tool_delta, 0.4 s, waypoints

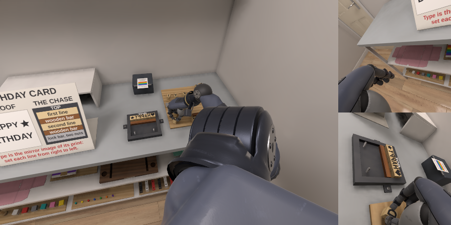R 30 606 503, 0 100 0, -89 0 45, 4, tips 15 33 124, 16 59 125, 7 45 63, -10 43 56, -22 42 51. L -599 555 1, 0 100 0, 87 0 -49, 96, tips 15 12 123, 21 -106 124, 4 -106 125, -13 -107 122, -28 -104 102. Base. Head -60 48. Camera 653, 0 75 67, 100 0 0

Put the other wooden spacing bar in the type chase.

R501500513500500500496t501511497i502489496r500499500l500500500 L500500500 B500500500 E500500
